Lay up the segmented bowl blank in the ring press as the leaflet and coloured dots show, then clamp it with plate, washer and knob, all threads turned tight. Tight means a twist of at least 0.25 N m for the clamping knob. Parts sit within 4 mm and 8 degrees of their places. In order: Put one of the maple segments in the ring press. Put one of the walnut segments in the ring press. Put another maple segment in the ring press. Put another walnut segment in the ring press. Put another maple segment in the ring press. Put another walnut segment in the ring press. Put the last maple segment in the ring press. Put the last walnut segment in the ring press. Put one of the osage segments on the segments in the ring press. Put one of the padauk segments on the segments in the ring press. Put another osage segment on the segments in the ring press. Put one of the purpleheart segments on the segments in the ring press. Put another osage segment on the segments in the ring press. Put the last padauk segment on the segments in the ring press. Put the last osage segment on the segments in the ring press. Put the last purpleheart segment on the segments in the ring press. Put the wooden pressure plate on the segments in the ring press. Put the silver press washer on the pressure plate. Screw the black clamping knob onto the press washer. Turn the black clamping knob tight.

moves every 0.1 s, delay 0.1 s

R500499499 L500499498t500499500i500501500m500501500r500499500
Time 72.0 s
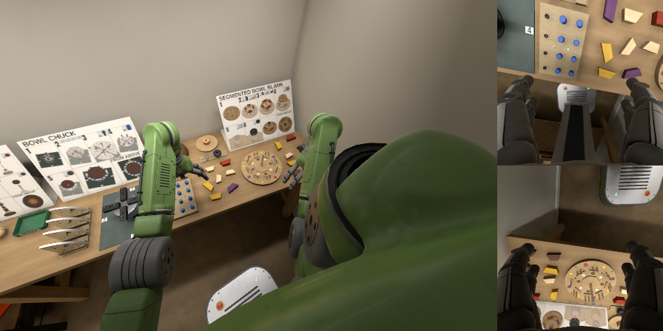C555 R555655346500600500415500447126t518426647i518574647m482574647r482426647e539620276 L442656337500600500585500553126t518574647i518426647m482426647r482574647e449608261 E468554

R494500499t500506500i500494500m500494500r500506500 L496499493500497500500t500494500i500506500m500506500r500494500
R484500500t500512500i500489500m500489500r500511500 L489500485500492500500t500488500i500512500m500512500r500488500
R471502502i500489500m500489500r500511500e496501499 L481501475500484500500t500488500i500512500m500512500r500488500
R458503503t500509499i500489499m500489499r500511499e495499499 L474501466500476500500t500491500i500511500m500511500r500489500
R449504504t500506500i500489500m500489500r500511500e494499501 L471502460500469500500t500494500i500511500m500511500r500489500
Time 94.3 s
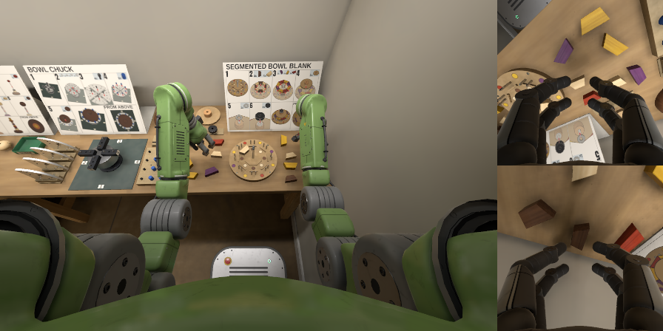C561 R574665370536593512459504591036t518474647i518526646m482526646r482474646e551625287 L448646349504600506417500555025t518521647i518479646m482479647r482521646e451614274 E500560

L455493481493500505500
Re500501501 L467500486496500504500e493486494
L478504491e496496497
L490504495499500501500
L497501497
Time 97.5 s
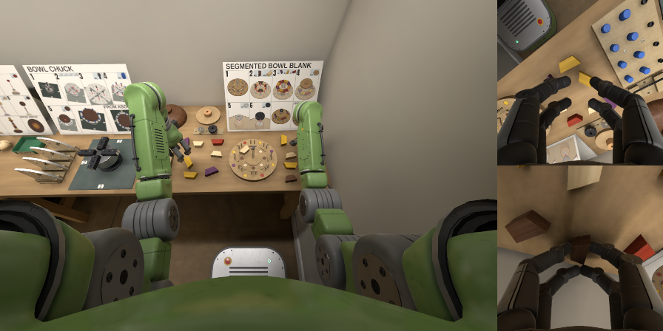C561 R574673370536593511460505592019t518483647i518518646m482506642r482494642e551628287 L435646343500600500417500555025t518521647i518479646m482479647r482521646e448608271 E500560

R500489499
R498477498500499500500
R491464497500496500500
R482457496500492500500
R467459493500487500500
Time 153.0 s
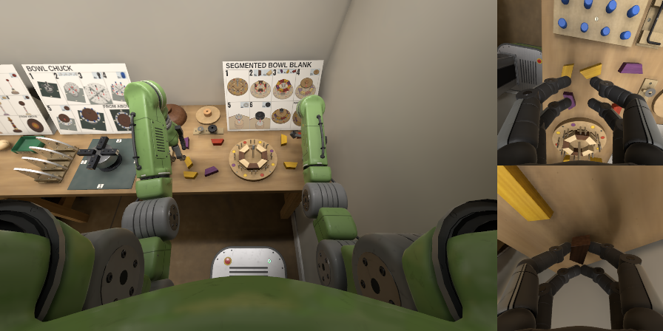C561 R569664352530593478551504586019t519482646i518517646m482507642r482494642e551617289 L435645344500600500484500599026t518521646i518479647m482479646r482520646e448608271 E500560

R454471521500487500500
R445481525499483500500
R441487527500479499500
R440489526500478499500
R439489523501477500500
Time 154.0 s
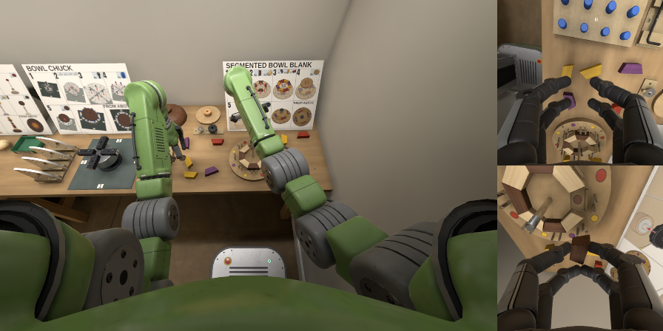C561 R510650371540592503484504599019t519482646i518517646m482507642r482494642e521605302 L436645344500600500484500599026t518521646i518479647m482479646r482520646e448608271 E500560

R487533497500493501500
R497526498501497501500
R501515498
hold
hold
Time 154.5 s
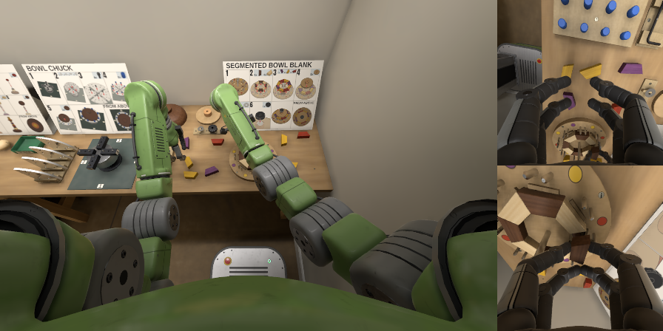C561 R506661370539592506478504597019t519482646i518517646m482507642r482494642e519611300 L436645343500600500484500599026t518521646i518479647m482479646r482520646e448608271 E500560

hold
R502499499
hold
R502499499
R503499499
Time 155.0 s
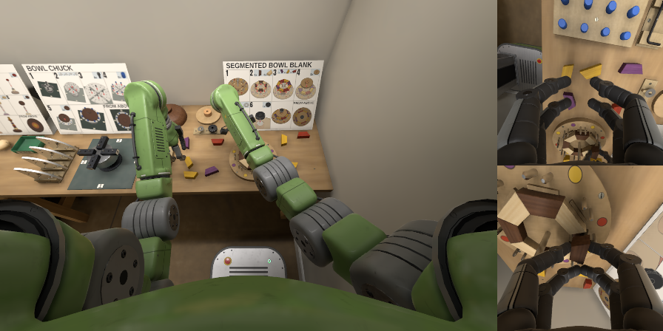C561 R507661371539592506478503597019t519482646i518517646m482507642r482494642e520611300 L436645344500600500484500599026t518521646i518479647m482479646r482520646e448608271 E500560

hold
hold
hold
R500502499
R500505499
R500506498500501500500
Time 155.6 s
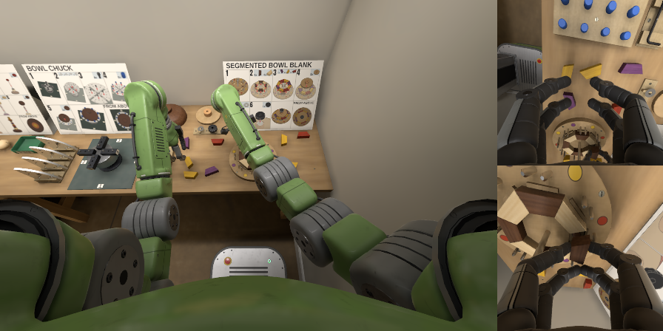C561 R507662371539592505478504597019t519482646i518517646m482507642r482494642e520612300 L436645344500600500484500599026t518521646i518479647m482479646r482520646e448608271 E500560

R501505496
R501505495
R501504496
R501505498
R501506499
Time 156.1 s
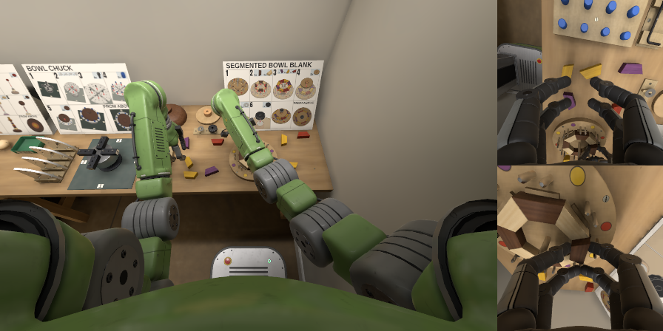C561 R507665369539592505479504598019t519482646i518517646m482507642r482494642e520613299 L436645344500600500484500599026t518521646i518479647m482479646r482520646e448608271 E500560

R501505499
R501503499
hold
hold
hold
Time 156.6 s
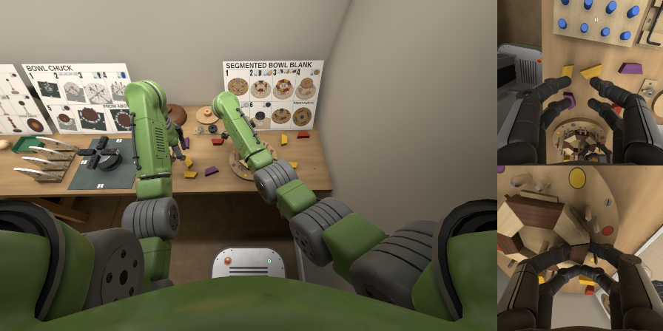C561 R507667370539592505479504598019t519482646i518517646m482507642r482494642e520614299 L436645344500600500484500599026t518521646i518479647m482479646r482520646e448608271 E500560

hold
hold
hold
R500499499
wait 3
Rt500507498i500491498m500497499r500503499 L504505494500502496500t500506500i500494500m500494500r500506500
Rt499500500i500499500m500499500r500501500 L508511489501505491500r500507500
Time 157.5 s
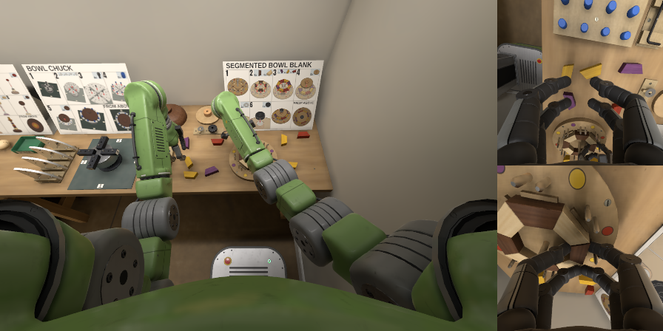C561 R506667370539592505479504598019t519482646i518517646m482507642r482494642e520614299 L436646343500600500485500599026t518521646i518479647m482479646r482520646e448608271 E500560

Rt500499500i500501500m500501500r500499500 L511518485502509484500m500494500
Rt500498500i500501500m500502500r500498500 L511522484502512479500i500497500
R501497498t500498500i500502500m500502500r500498500 L510526485501513477500
R501493499m500502500r500498500 L509528487500512479500
R501488499 L506525492499507487500
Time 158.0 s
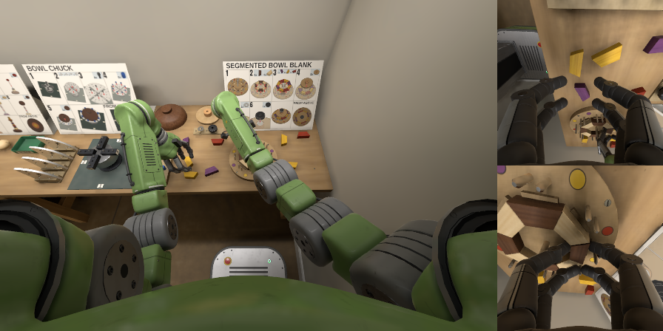C561 R507666370539592505479504598025t518479647i518520647m482509643r482492643e520614299 L442657336533595499504500600038t518527646i518473647m482473646r482527646e445616266 E500560

R501484500t500501499i500500499m500505501r500494501 L504520495500503495500
R500480504500498501500t500501500m500508503r500491503 L502511498
R501477508500495501500m500509503r500491503 L501503498500500500500
R515474507499488503500i500501500r500493502
R533473502498481506500m500504501r500495501
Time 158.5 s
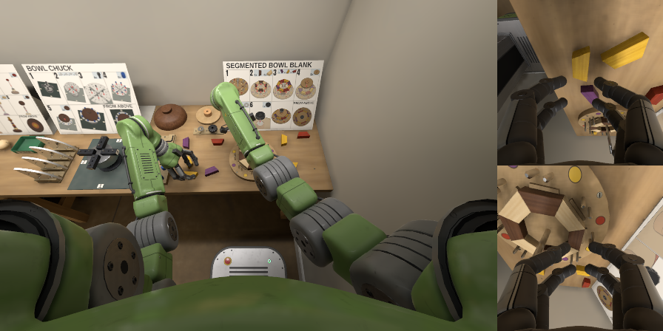C561 R507657372537592507473503596024t518480647i518520646m482517645r482483645e521610300 L443664335540591497508500600038t518527646i518473647m482473646r482527646e445619265 E500560

R548478494497474508500m500503501r500497501
R554483486496469508500
R554488479494466508500
R550490476493466508500
R547493473492466507500
